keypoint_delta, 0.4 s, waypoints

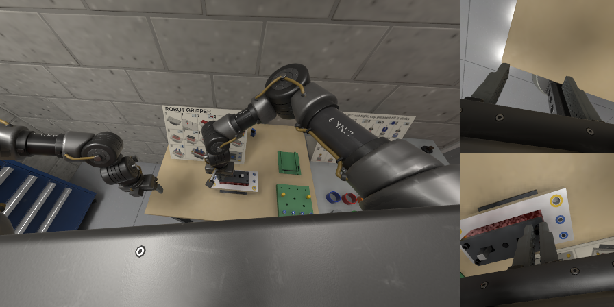R -42 669 270, 0 100 0, -99 0 15, 8. L -334 643 198, 0 100 0, 100 0 6, 76. Base. Camera 794, 0 86 51, 100 0 0

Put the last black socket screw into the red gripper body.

R499510500490500494511500506 L500500500 B500500500
